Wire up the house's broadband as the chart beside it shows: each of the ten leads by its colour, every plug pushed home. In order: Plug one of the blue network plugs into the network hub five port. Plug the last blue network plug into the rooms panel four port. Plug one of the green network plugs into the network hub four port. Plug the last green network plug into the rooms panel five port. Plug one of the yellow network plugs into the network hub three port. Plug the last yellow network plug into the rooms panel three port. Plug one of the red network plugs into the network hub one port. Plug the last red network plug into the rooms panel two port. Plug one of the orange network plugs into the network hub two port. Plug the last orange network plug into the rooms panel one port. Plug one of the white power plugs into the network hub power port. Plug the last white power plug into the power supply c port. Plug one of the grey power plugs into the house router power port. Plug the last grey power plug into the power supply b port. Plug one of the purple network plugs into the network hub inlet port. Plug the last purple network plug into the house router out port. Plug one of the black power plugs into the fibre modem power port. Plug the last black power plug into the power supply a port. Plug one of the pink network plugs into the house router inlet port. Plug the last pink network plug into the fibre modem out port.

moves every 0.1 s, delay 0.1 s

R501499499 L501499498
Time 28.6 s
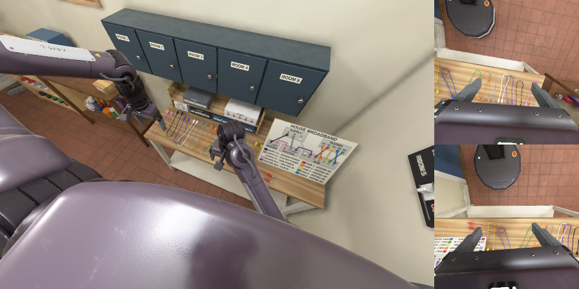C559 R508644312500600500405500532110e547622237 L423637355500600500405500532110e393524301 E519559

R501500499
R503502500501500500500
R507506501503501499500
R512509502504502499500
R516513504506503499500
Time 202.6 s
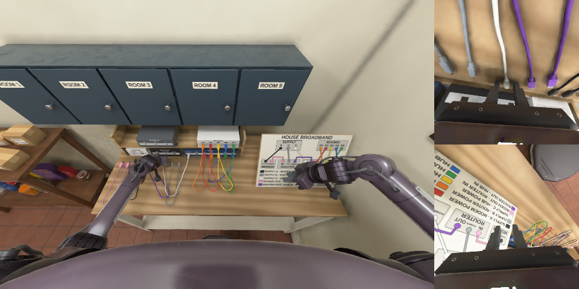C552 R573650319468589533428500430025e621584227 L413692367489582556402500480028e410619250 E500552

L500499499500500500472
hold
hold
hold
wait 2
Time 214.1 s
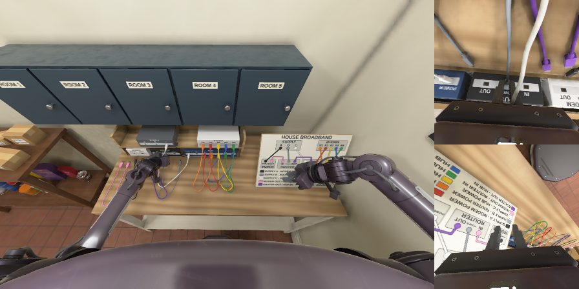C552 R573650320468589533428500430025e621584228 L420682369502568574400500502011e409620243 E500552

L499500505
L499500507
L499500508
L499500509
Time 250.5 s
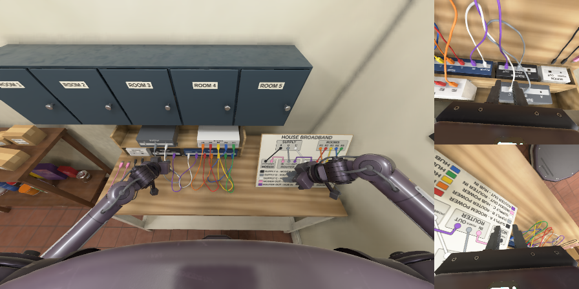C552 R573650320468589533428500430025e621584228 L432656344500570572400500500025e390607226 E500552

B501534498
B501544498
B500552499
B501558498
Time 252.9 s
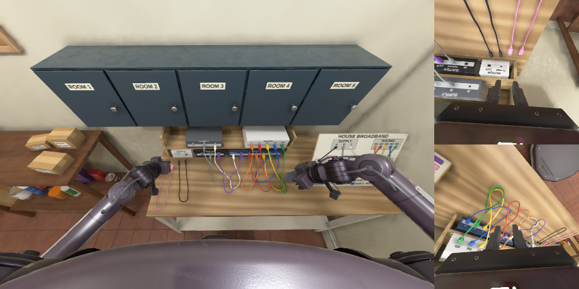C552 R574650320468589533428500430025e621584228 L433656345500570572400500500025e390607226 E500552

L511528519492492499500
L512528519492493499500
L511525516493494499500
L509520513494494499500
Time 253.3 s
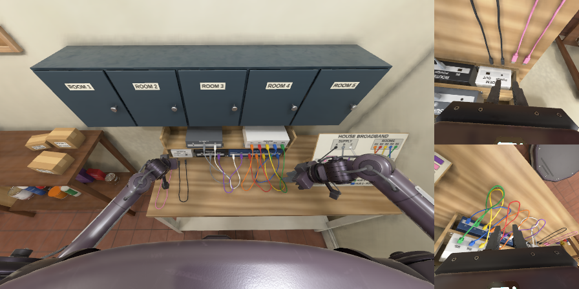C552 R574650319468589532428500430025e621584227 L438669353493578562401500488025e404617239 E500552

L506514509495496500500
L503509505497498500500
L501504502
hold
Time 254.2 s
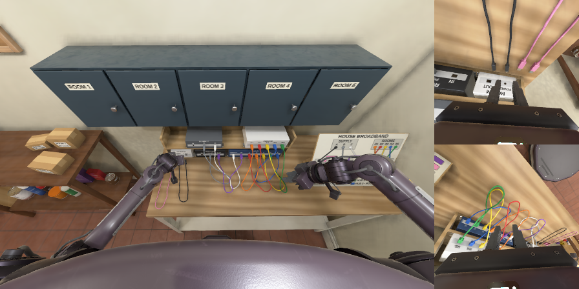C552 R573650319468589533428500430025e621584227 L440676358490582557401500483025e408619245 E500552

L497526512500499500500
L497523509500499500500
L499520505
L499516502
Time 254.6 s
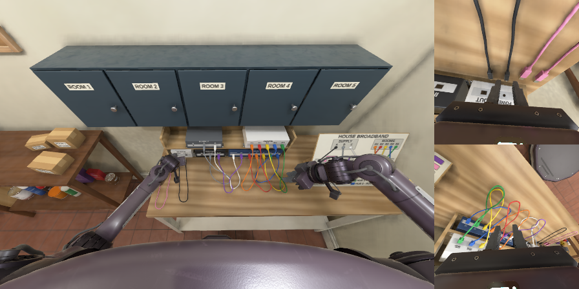C552 R573650319468589533428500430025e621584227 L439687363490582556402500481025e412620249 E500552

L499510500
L499506499500499500500
hold
L500500499
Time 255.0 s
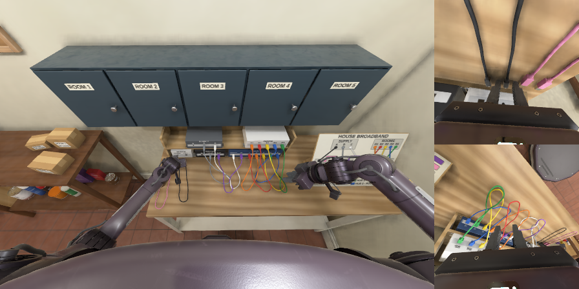C552 R573650319468589533428500430025e621584227 L439692363489582556402500481025e414620251 E500552

hold
L500500499500500500475
hold
L499499499
hold
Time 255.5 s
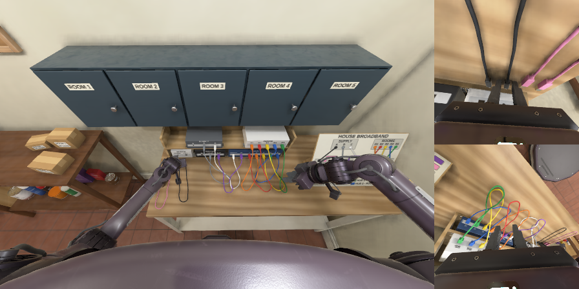C552 R573650319468589533428500430025e621584227 L439692363489582556402500481015e414620251 E500552

hold
hold
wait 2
L499487497500501500500
L499475493e489497492
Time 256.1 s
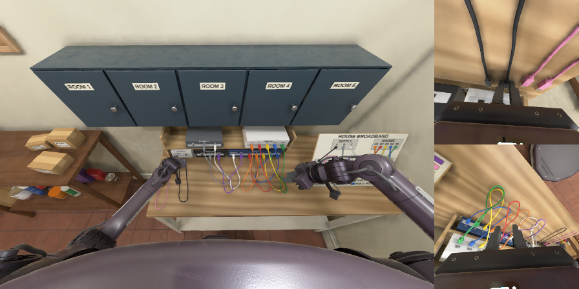C552 R573650319468589533428500430025e621584227 L439691363489582556402500481011e414620251 E500552

L499475485500503500500
L499481480500506500500
L498488482499508499500
L498494489498509499500
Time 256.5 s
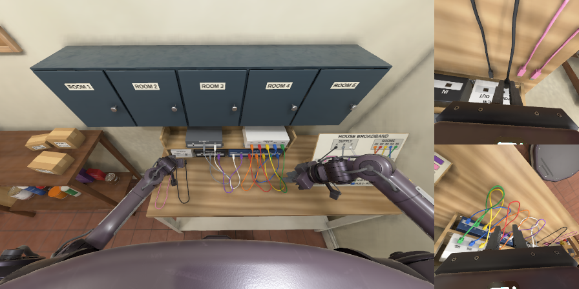C552 R573650319468589533429500430025e621584227 L439681357493582557401500487011e408619245 E500552

L498499501498509500500
L499501511499507500500
L499502515500504500500
L499503513
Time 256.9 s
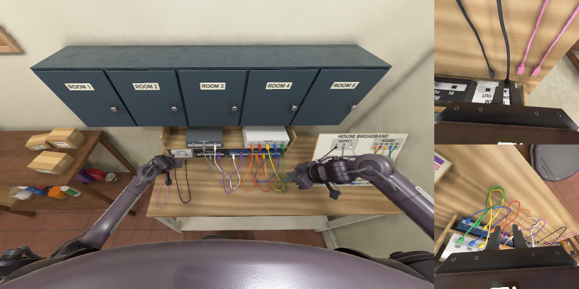C552 R574650319468589533428500430025e621584227 L439681359500583555400500499011e408619246 E500552

L500502509
L500501505
L499500502
hold
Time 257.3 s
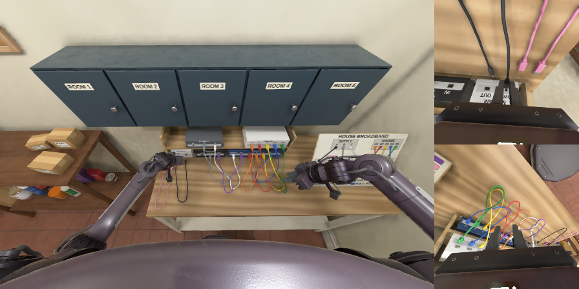C552 R573650319468589533428500430025e621584227 L439682362500583555400500500011e409619248 E500552

hold
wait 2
L499499503
L499499507
L500499508
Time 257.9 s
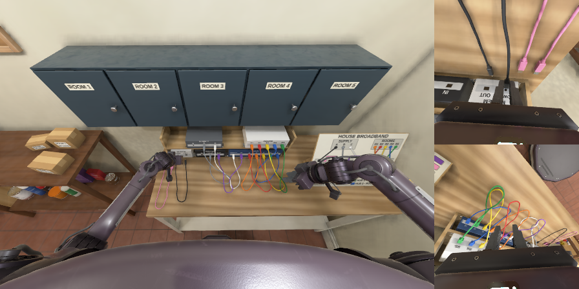C552 R573650319468589533428500430025e621584227 L439682364500583555400500500011e409619249 E500552

L500500507
L500500506
L499499505
L500498507
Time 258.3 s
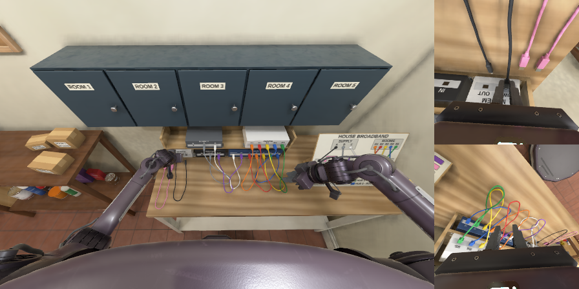C552 R574650319468589533428500430025e621584227 L439683367500583555400500499011e411619252 E500552

L500498509
L499498510
L499498510
hold
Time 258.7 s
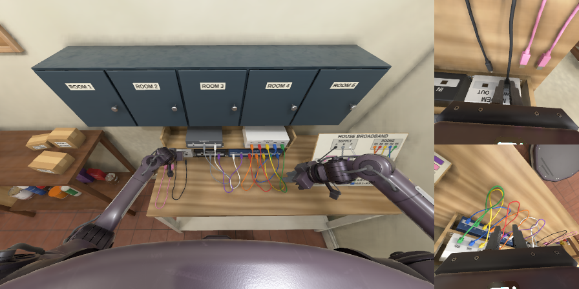C552 R574650320468589533428500430025e621584228 L439683369500584554400500500011e412619255 E500552

hold
L499498505
L499498504
hold
hold
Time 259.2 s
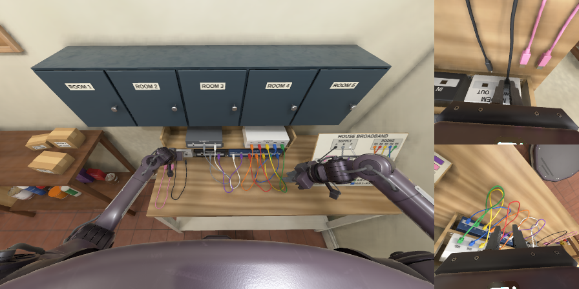C552 R574650320468589533428500430025e621584228 L439683369500584554400500500011e412619255 E500552

L500498504
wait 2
L499499501501500499500
L499499499500500500514
L499499499500500500511
hold
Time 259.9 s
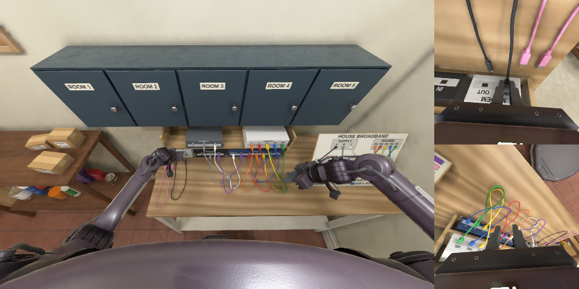C552 R574650320468589532428500430025e621584228 L438683368500584554400500500011e412619254 E500552

hold
hold
hold
hold
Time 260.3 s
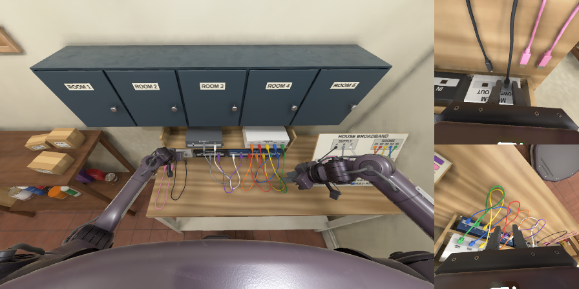C552 R573650319468589533428500430025e621584227 L438683368500584554400500500022e412619254 E500552

hold
L500500498
L500498497
L501490492
L503482487500499500503
L509483484501496500500
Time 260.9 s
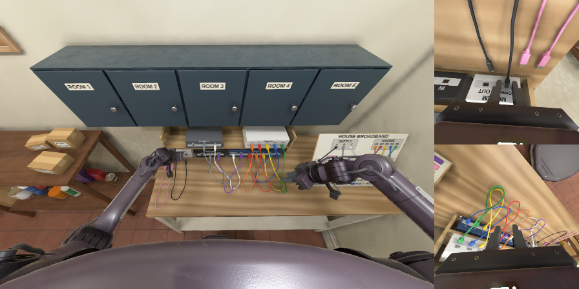C552 R573650319468589532428500430025e621584227 L439681367500584554400500500022e411619252 E500552

L515487486501493500500
L520493488502492500500
L521498490502491500500
L516501492501492500500
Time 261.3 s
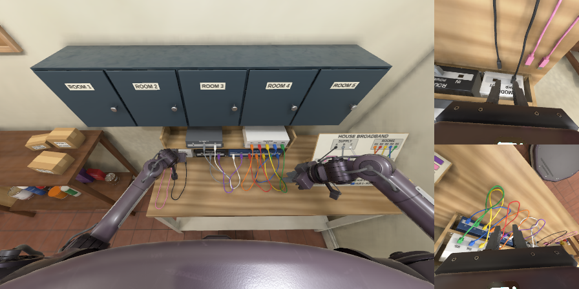C552 R573650319468589533428500430025e621584227 L445675361495583556400500491025e411620249 E500552

L511500494501495500500
L505499496
L501499499
hold
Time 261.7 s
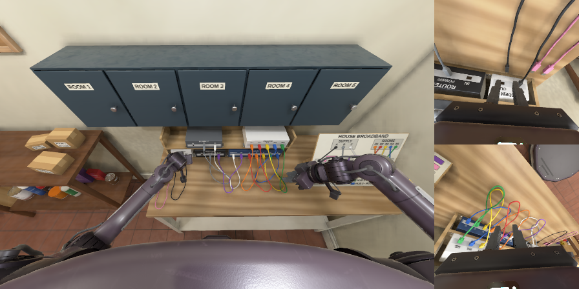C552 R573650319468589533428500430025e621584227 L450675359490582556402500483025e411620249 E500552

hold
L498511506500499500500
L497523512
L497526512501499500500
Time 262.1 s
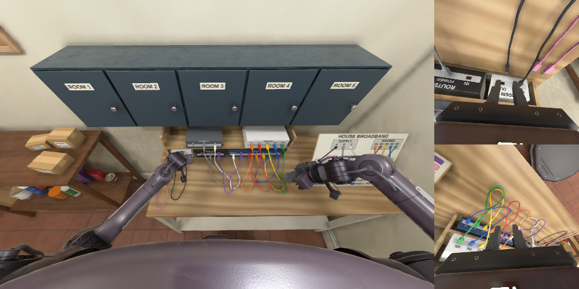C552 R573650319468589533428500430025e621584228 L450677360490582556402500482025e412620251 E500552

L498523509e506499513
L499520505
L499515502
L499511499
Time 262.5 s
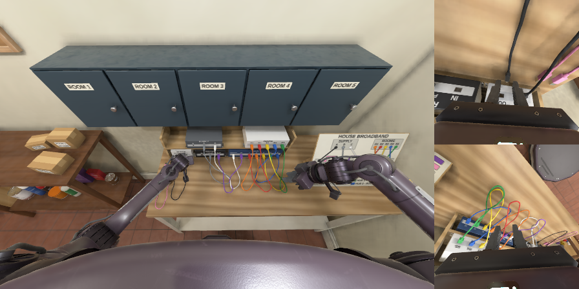C552 R573650319468589533428500430025e621584227 L450688364489582557402500481025e415620255 E500552

L499506499
L499503499
hold
hold
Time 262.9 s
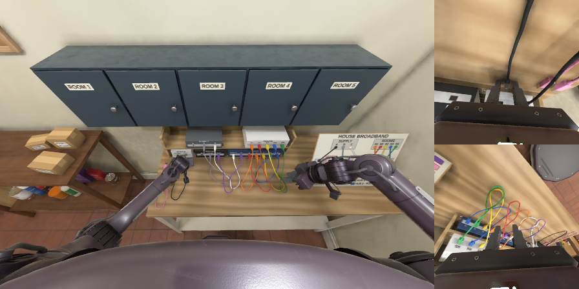C552 R573650319468589533428500430025e621584227 L449692365489582557402500481025e416620256 E500552

L499499499500500500475
hold
hold
hold
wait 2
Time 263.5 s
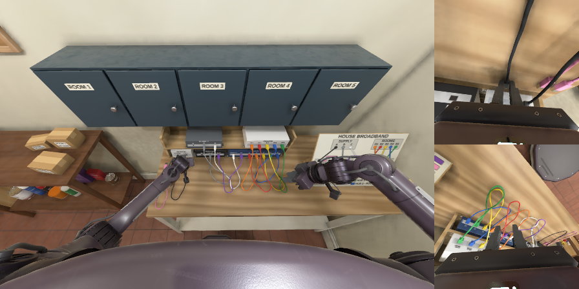C552 R573650319468589533428500430025e621584227 L449692365489582557402500481011e416620256 E500552

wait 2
L500486497
L502472494
L505467488500502500500
L509469481501503500500
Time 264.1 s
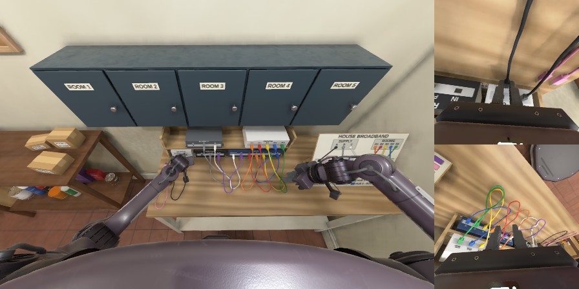C552 R573650319468589533428500430025e621584227 L450686363489582557402500481011e414620254 E500552

L514468478501505500500
L518468479501507500500
L521467487501507500500
L521468498502507500500
